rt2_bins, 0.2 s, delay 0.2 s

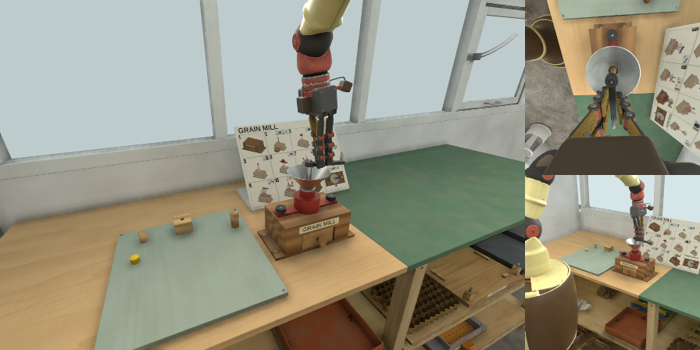R 571 -363 219, -8 -12 -99, 93 -36 -3, 13. Base. Camera 231 163 428, 68 -63 -38, -69 -73 -2

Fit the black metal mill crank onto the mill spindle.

0 127 128 128 128 128 128 255 128 128 128
